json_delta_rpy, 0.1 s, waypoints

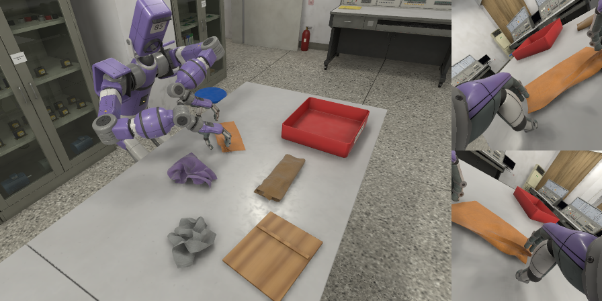R 621 -140 835, 14 14 -98, 69 69 20, 52, tips 15 13 124, 21 81 125, 4 81 126, -12 81 122. L 468 12 835, 14 13 -98, -70 -69 -19, 52, tips 15 -13 124, 21 -81 125, 4 -80 125, -13 -81 122. Base. Camera 1211 -986 1543, -44 68 -59, 85 52 -4

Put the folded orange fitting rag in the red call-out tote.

{"right": {"position": {"x": -4.4, "y": -1.4, "z": 17.8}, "rotation": {"roll": -0.2, "pitch": 0.0, "yaw": 0.1}, "thumb": {"thumb_x": 0.1, "thumb_y": 0.1, "thumb_z": 0.0}, "index": {"index_x": -0.5, "index_y": 0.8, "index_z": -0.5}, "middle": {"middle_x": 0.0, "middle_y": 0.9, "middle_z": -0.5}, "ring": {"ring_x": 0.0, "ring_y": 0.1, "ring_z": 0.0}}, "left": {"position": {"x": -5.0, "y": -1.7, "z": 17.5}, "rotation": {"roll": 0.1, "pitch": -0.1, "yaw": 0.0}, "grip": 0.55, "thumb": {"thumb_x": 0.0, "thumb_y": -0.2, "thumb_z": 0.0}, "index": {"index_x": 0.0, "index_y": -0.3, "index_z": -0.3}, "middle": {"middle_x": 0.0, "middle_y": -0.2, "middle_z": 0.0}, "ring": {"ring_x": -0.1, "ring_y": 0.2, "ring_z": -0.1}}, "base": {"forward": 0.3, "left": -0.2, "turn_left": 0.0}}
